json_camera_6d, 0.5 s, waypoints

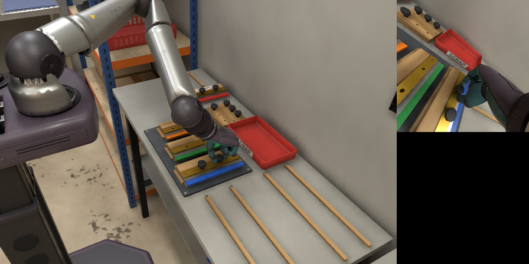R 67 75 968, 0 79 61, 89 -28 36, 13, tips 14 27 125, 16 64 125, 6 45 69, -10 42 61, -22 40 56. Base. Camera 1552, 0 -79 -61
{"arm": {"position": [0.067, 0.075, 0.968], "rotation": [-0.456, -0.544, 0.704, 0.890, -0.279, 0.360], "gripper": 0.013, "thumb": [0.014, 0.027, 0.125], "index": [0.016, 0.064, 0.125], "middle": [0.006, 0.045, 0.069], "ring": [-0.010, 0.042, 0.061], "little": [-0.022, 0.040, 0.056]}, "base": [0.000, 0.000, 0.000]}

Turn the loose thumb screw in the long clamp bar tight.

{"arm": {"position": [0.066, 0.074, 0.969], "rotation": [-0.456, -0.544, 0.704, 0.890, -0.279, 0.360], "gripper": 0.007, "thumb": [-0.002, 0.032, 0.125], "index": [0.031, 0.061, 0.125], "middle": [0.006, 0.045, 0.068], "ring": [-0.010, 0.042, 0.061], "little": [-0.022, 0.040, 0.057]}, "base": [0.000, 0.000, 0.000]}
